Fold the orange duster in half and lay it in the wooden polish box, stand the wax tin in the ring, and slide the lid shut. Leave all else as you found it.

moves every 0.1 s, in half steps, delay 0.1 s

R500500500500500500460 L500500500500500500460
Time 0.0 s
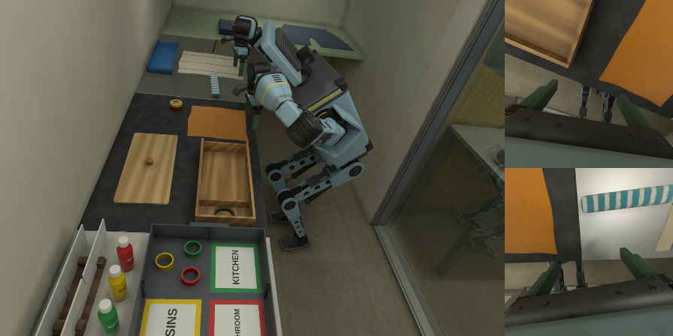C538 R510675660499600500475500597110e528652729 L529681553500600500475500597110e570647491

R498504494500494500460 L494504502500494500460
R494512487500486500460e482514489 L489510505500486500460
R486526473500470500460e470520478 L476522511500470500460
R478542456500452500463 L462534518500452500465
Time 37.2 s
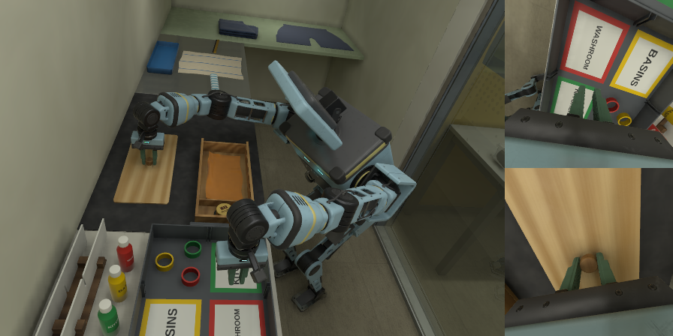C538 R434711504498600501400498492029e493668554 L520683367500600501402500482016e582653405

R504410501
R522426512
R541456525e499474571
R550474535
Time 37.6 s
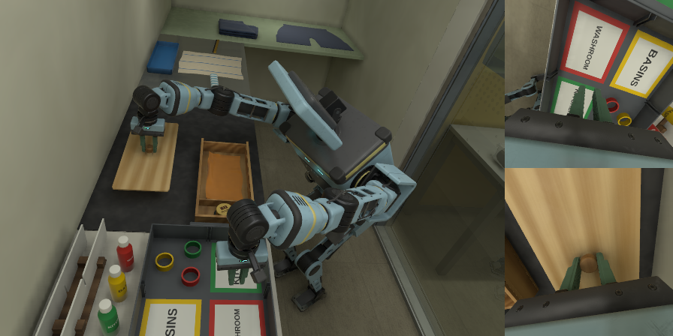C538 R436696505498600501400498492029e495661553 L521683366500600501402500482016e582653405

R565482541
R579490545
R587496551
R590498554e515506598
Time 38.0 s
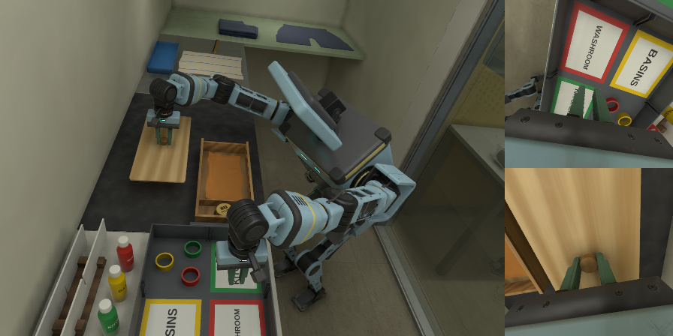C538 R449692513498600501400498492029e494659573 L520683367500600501402500482016e582653406

R575498546e517500576
R552498532
R530500516
hold
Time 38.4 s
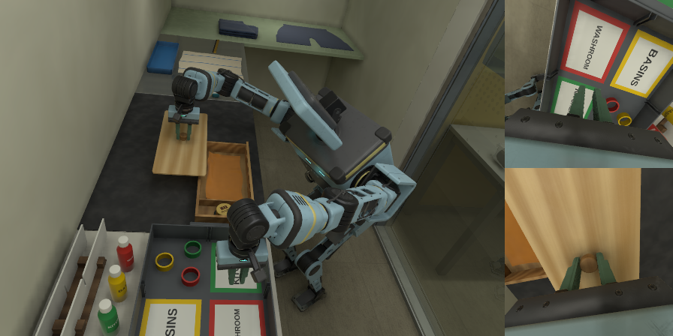C538 R464692523498600500400498492029e497660589 L521683367500600501402500482016e582653405

R502500501500500500500
hold
hold
B499500494
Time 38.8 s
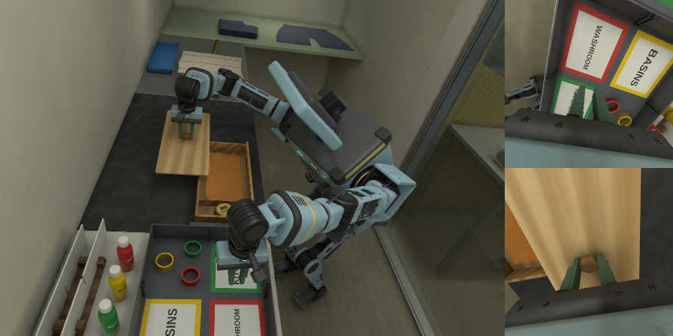C538 R466692523498600501400498492029e498660591 L520683367500600501402500482016e582653405

B496500480
B493501463
R501498502 B491502448
B489503439
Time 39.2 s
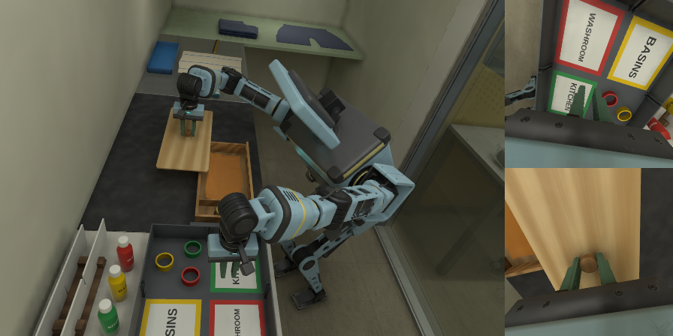C538 R467692533498600501400498497029e503660599 L513683373500600501401500488016e577653409

B488503434
B488503435
B489502441
B491502452
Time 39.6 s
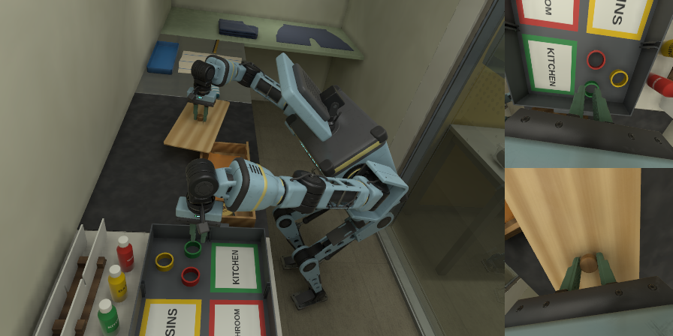C538 R476692565498600501401498517029e524660622 L491683400500600501400500507016e561653422

B494501468
B498500485
hold
hold
